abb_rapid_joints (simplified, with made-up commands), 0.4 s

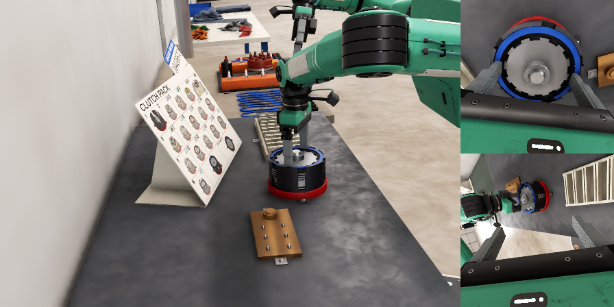R joints 115 82 -100 131 -60 55 -128, 446 -238 1152, 26 68 -68, -1 -70 -71, 110. L joints 104 25 -112 110 -83 70 53, 506 59 957, 0 0 -100, 48 88 0, 110. Torso joints 643. Camera 699 1196 1450, -2 -92 -39, -100 5 -7
T_ROB_R: MoveAbsJ [115.0,82.4,-99.6,131.2,-60.2,54.9,-127.8], v10, fine, tool0;
T_ROB_R: g_MoveTo 109.8;
T_ROB_L: MoveAbsJ [104.2,25.3,-112.3,110.3,-83.2,70.4,52.6], v10, fine, tool0;
T_ROB_L: g_MoveTo 109.9;
Set_torso [643.2];

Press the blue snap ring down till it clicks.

T_ROB_R: MoveAbsJ [114.9,82.0,-99.6,130.8,-60.1,55.0,-128.0], v10, fine, tool0;
T_ROB_L: MoveAbsJ [102.7,25.1,-113.1,109.6,-84.2,69.5,52.3], v20, fine, tool0;
T_ROB_L: g_MoveTo 110.0;
Set_torso [641.7];
